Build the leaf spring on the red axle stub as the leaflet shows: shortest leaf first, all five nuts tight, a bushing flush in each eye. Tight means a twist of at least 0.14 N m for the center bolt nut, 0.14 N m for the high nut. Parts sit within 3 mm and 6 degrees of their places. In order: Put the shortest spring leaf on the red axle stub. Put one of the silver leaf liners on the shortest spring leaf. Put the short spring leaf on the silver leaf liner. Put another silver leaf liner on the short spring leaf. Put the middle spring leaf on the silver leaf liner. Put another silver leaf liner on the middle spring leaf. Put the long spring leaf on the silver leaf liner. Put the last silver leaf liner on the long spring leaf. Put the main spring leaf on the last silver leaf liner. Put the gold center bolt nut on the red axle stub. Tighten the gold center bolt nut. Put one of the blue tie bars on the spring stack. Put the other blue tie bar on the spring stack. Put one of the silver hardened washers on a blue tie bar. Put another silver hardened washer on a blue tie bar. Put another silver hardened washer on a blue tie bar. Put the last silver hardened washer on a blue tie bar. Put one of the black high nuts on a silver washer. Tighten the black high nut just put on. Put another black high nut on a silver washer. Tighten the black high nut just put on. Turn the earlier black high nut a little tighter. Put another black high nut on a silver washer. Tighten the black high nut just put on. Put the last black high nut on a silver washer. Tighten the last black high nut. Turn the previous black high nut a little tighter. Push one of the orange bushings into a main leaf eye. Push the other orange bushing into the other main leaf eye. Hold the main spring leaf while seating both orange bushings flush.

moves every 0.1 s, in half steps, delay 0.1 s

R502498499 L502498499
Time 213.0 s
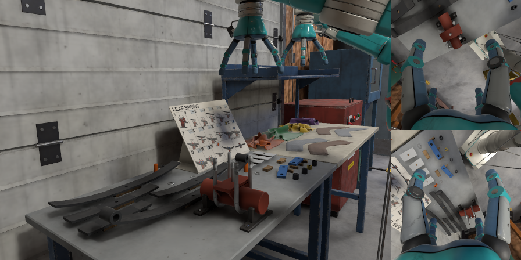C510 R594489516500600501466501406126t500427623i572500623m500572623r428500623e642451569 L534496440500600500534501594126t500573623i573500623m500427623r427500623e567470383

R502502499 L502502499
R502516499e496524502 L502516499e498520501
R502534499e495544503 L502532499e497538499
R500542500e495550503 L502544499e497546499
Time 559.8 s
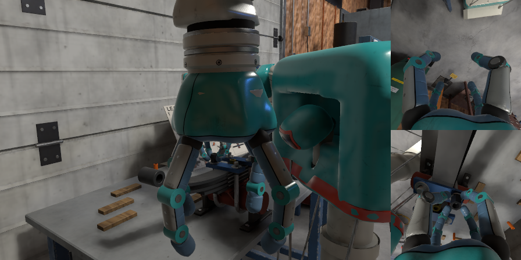C510 R511552446499600501458499591029t500479623i520500623m500521623r479500624e499507517 L504530311501600500571500570077t500545623i545500623m500455623r455500623e561489269

R500498500500528500500t500504500i495500500m500495500r505500500
R502498500500562500500t500504500i501500500m500495500r504500500
R502496500500596500500t500504500i501500500m500495500r499500500
R502496500500610500500m500495500
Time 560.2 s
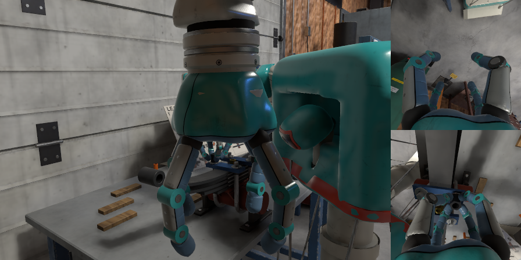C510 R510552446499600501483499599018t500484623i517500624m500516623r484500624e499507517 L504530311501600500571500570077t500545623i545500623m500455623r455500623e561489269

R500496500500612500500t500503498i493500497m500494497r507500497e500490500
R500498500500610500500t500509495i484500493m500485492r516500493
R500498500500612502500t500515491i477500487m500478485r523500487
R500496500500612502500t500516491i477500487m500477485r523500486
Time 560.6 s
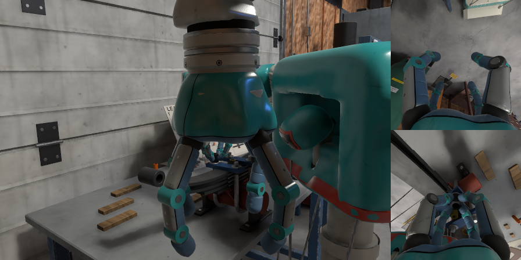C510 R511552446500600501563500578016t500485623i515500622m500514623r486500623e499505517 L504530311501600500571500570077t500545623i545500623m500455623r455500623e561489269

R500496500500612500500i478500487
R500496500500612500500
R500496500500612500500
R502496500500612500500
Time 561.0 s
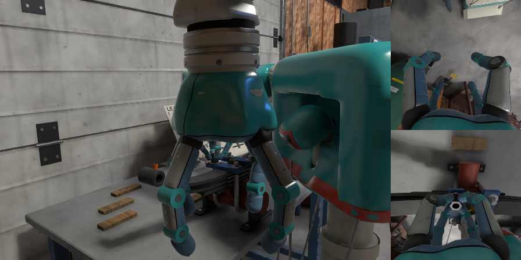C510 R511552446499600501600501503014t500486622i514500622m500514623r486500622e499505517 L504530311501600500571500570077t500545623i545500623m500455623r455500623e561489269

R502496502500612500500
R502496502500612500500
R502496500500604500500t500513493i482500490m500481488r519500489e500490502
R502496502500564500500t500514492i480500488m500478486r521500487
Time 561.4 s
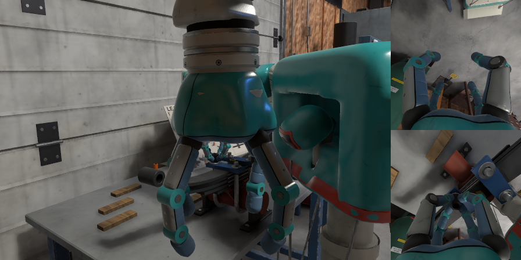C510 R510552446499600501568501427014t500486622i514500622m500514623r486500622e499505517 L504530311501600500571500570077t500545623i545500623m500455623r455500623e561489269

R502496502500522500500t500513493i482500490m500480488r519500489
Rt500511494i484500492m500483490r517500491
R502496502500500500500t500513493i482500490m500480488r519500489
Rt500510495i485500492m500484491r516500492
Rt500504498i495500497m500494497r506500497
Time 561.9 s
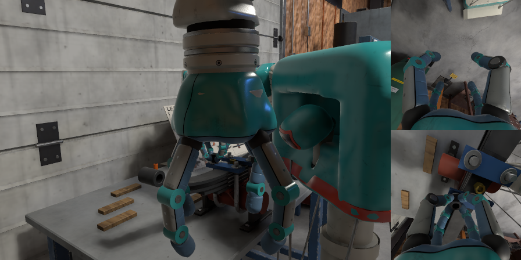C510 R510552446499600501544501410016t500485623i515500622m500515623r486500623e499504517 L504530311501600500571500570077t500545623i545500623m500455623r455500623e561489269

Rt500499500i501500500m500501500r499500500
Rt500498500i502500500m500502500r498500500
R502496500t500497500i503500500m500503500r497500500
Rt500496500i504500500m500503500r496500500
Rt500496500i504500500m500505500r495500500
Rt500497500i504500500
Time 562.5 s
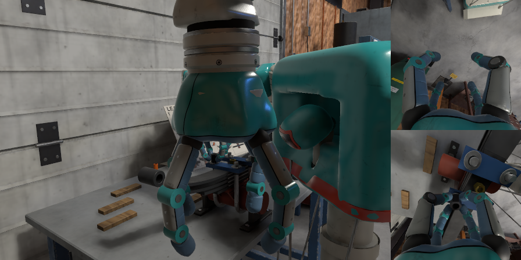C510 R511552446499600501545501410023t500481623i518500623m500518623r482500623e499504517 L504530311501600500571500570077t500545623i545500623m500455623r455500623e561489269

Rt500498500
hold
R502492500
R500474502
R496452510500494500500
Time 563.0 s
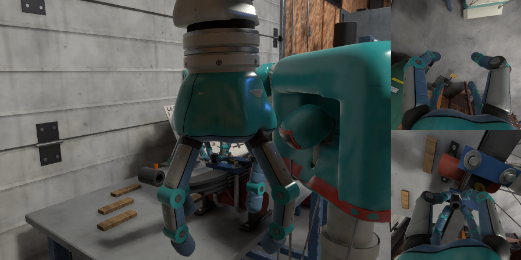C510 R511551446499600501545501411029t500479623i521500623m500521623r479500623e499502517 L504530311501600500571500570077t500545623i545500623m500455623r455500623e561489269

R486436538500480500500
R474430570500466500500i500500501
R466446596500460500500
R465464608500458500500
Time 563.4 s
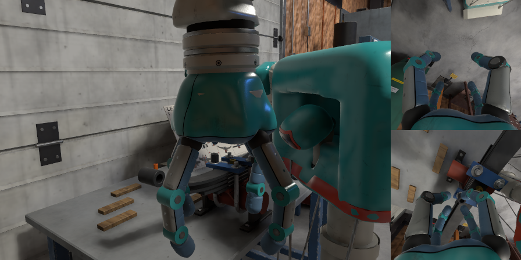C510 R507539454499600501557501418029t500479623i522500623m500522623r478500623e505496526 L504530311501600500571500570077t500545623i545500623m500455623r455500623e561489269

R469472612500456500500
R473472614502456500500
R477470614502456500500
R481470610500458500500
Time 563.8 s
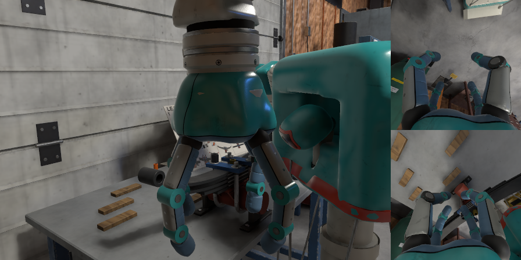C510 R499532482500600500583500444029t500479623i522500624m500522623r478500623e532489548 L504530311501600500571500570077t500545623i545500623m500455623r455500623e561489269

R486480596500464502500
R490496576502470502500
R494510546502480500500
R498516520
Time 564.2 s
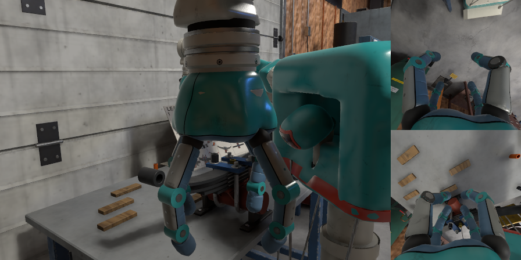C510 R496529500500600500593500464029t500479623i522500624m500522623r478500623e545484553 L504530311501600500571500570077t500545623i545500623m500455623r455500623e561489269

R500512504
R502502500
hold
hold
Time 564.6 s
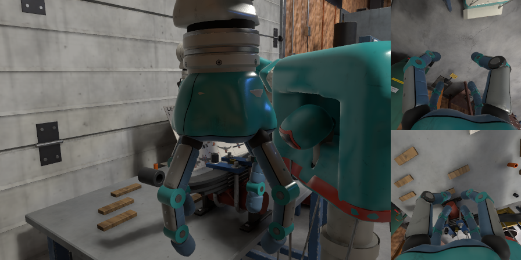C510 R496532502500600500595500467029t500479623i522500624m500522623r478500623e547484553 L504530311501600500571500570077t500545623i545500623m500455623r455500623e561489269

hold
hold
R500498498
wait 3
B499500497
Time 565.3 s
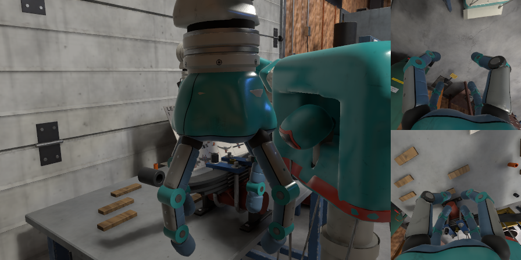C510 R495532502500600500594500467029t500479623i522500624m500522623r478500623e546484553 L504530311501600500571500570077t500545623i545500623m500455623r455500623e561489269

B496500489
B492500476
R506496502 L504496502 B488500463
B484499451
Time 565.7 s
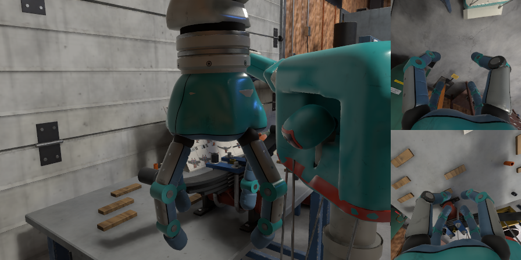C510 R502532505500600500593500463029t500479623i522500624m500522623r478500623e552484554 L502530314501600500574500567077t500545623i545500623m500455623r455500623e559488269

R504498502 L500496502 B480498441
B477498429
L502496502 B476497418
R502496502 B474496409
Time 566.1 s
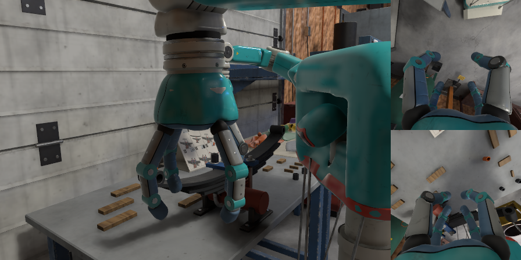C510 R525532515500600500587500451029t500479623i522500624m500522623r478500623e580484556 L498530326500600500583500556077t500545623i545500623m500455623r455500623e548489273

B473495399
L500498500 B472494395
L500498500 B473493397
B474491401
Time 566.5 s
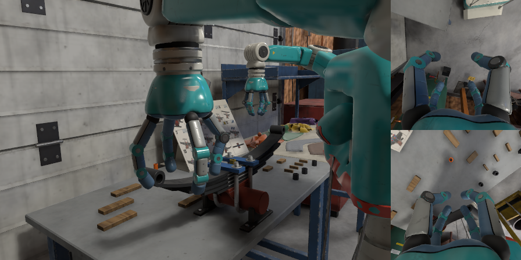C510 R559532525500600500575500434029t500479623i522500624m500522623r478500623e621484553 L493530345500600500593500538077t500545623i545500623m500455623r455500623e531489283

B475489406
B478488414
B481486425
B484484436
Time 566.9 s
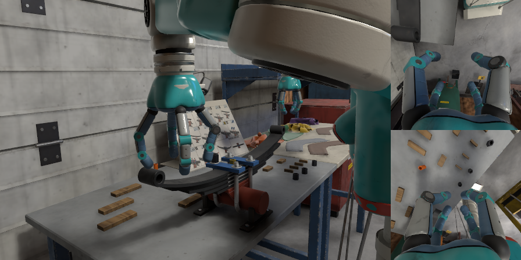C510 R589532527500600500561500421029t500479623i522500624m500522623r478500623e656484544 L491530363500600500598500520077t500545623i545500623m500455623r455500623e516489295

B488483450
L500496497 B492482468
R497498500
R497498500 L500498497
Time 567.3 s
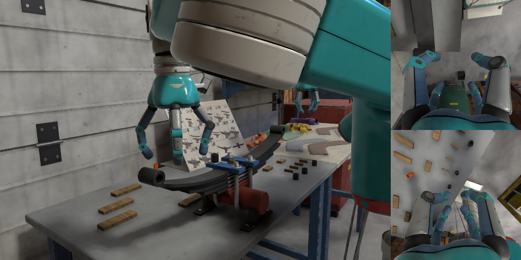C510 R603532528500600500553500415029t500479623i522500624m500522623r478500623e674484536 L489530374500600500599500510077t500545623i545500623m500455623r455500623e508489305

hold
hold
hold
R497498500
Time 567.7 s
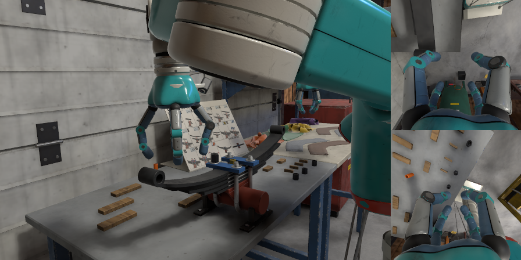C510 R603532528500600500553500415029t500479623i522500624m500522623r478500623e675484535 L490530374500600500600500510077t500545623i545500623m500455623r455500623e507489305

hold
hold
hold
R502522499500488500500t500497501i502500500m500502500r498500500 B500500500
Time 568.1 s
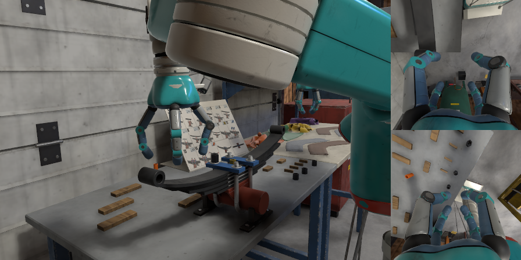C510 R603533528500600500553500415029t500479623i522500624m500522623r478500623e675484535 L490530374500600500600500509077t500545623i545500623m500455623r455500623e507489305

R502552499500474500500 L500498500
R503582497500458500500t500498500
R506602495500444500500
R507614496500440500500
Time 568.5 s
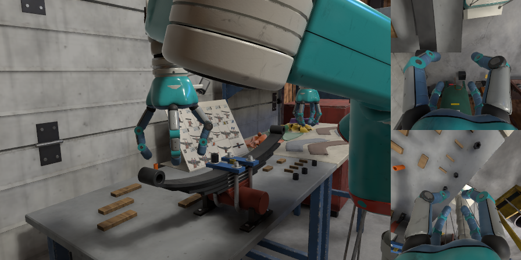C510 R603547528500600500572500430034t500476623i523500624m500523623r477500623e675487536 L489531374500600500600500509077t500545623i545500623m500455623r455500623e506489306

R506616498498440501500
R503602497498446501500
R503582497501456502500
R505556496501470502500
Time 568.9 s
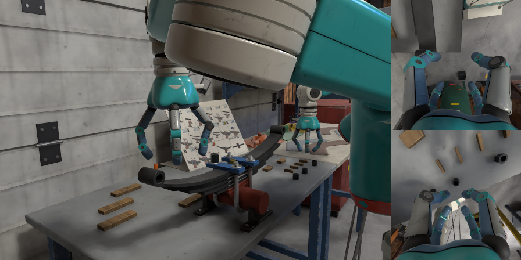C510 R604571527500600499594499467034t500476623i523500624m500523623r477500623e674497538 L489531374500600500600500509077t500545623i545500623m500455623r455500623e507489305

R503532497500482500500
R502514499500492500500
R500502500
hold
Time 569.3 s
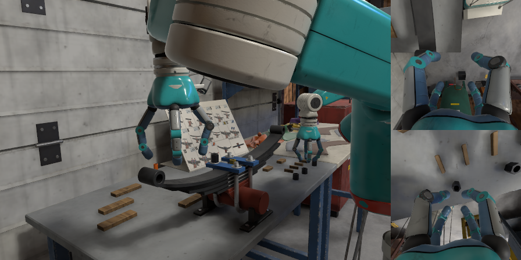C510 R605579527500600500598500478034t500476623i523500624m500523623r477500623e673503539 L489531374500600500600500509077t500545623i545500623m500455623r455500623e507489305

hold
hold
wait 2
R498500504500486500500 Le498510504
R498508510500472500500
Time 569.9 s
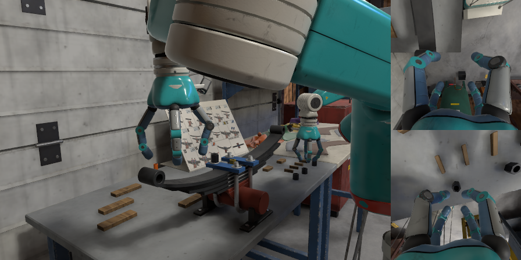C510 R605578527500600500598500478034t500476623i523500624m500523623r477500623e673502539 L489531374500600500600500509077t500545623i545500623m500455623r455500623e507489305

R496520511500466500500
R496530511501468502500
R499536506500480500500
R500536500
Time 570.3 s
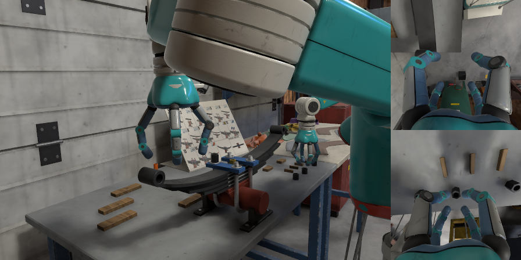C510 R604584529500600500600500503034t500476623i523500624m500523623r477500623e671508540 L489530374500600500600500509077t500545623i545500623m500455623r455500623e507490306

R500526500
R502516499501500502500
R502508499
hold
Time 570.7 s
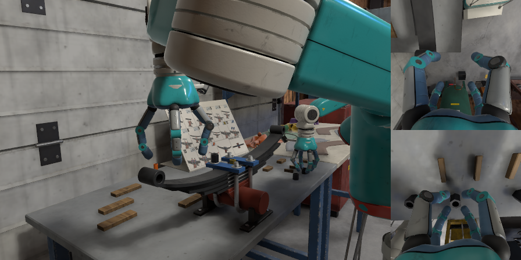C510 R604590529500600500600500504034t500476623i523500624m500523623r477500623e671510540 L489531374500600500600500509077t500545623i545500623m500455623r455500623e507490306

hold
hold
Rt500505500i494500500m500495500r505500500
hold
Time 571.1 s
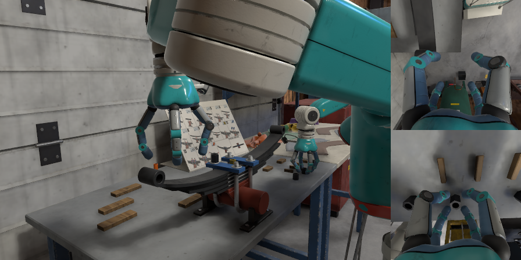C510 R604590529500600500600500504033t500476623i523500624m500523623r477500623e671511540 L489531374500600500600500509077t500545623i545500623m500455623r455500623e507490306

Rt500505500i494500500m500495500r505500500
Rt500505500i494500499m500494500r505500500
Rt500505500i494500499m500494500r505500500
Rt500505500i494500500m500494500r505500500
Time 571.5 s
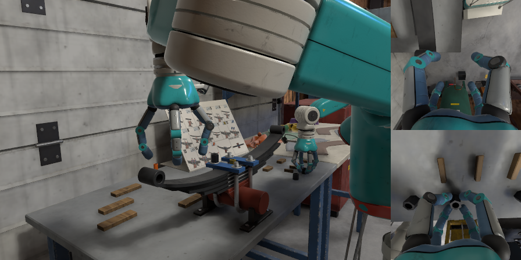C510 R604590529500600500600500504022t500482623i517500624m500518623r482500623e671511540 L489531374500600500600500509077t500545623i545500623m500455623r455500623e507490306

Rt500503500i499500500m500494500r501500500
Rt500502499i496500498m500496498r504500498
Rt500505497i491500495m500491495r509500495
Rt500509495i486500493m500487492r514500493
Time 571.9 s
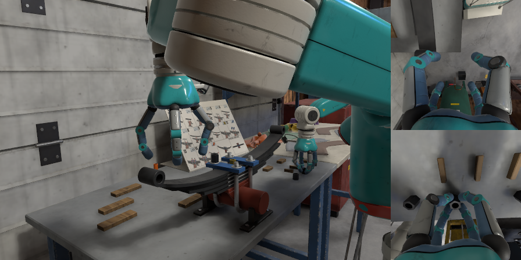C510 R604590529500600500600500504016t500485624i515500624m500514624r483500624e671511540 L489531374500600500600500509077t500545623i545500623m500455623r455500623e507490306

Rt500510495i486500493m500487493r514500493
hold
hold
R500472497500496500500
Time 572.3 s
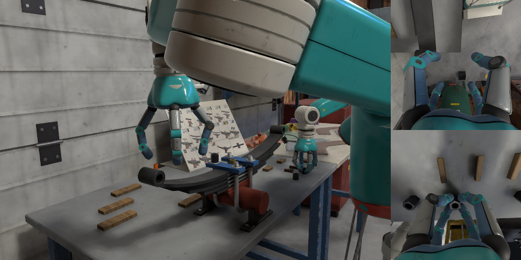C510 R604590529500600500600500504014t500485623i514500623m500513623r485500623e671511540 L489531374500600500600500509077t500545623i545500623m500455623r455500623e507490306

R495444494500488500500
R484416480500460500500
R471398467500432500500
R465386461500416500500
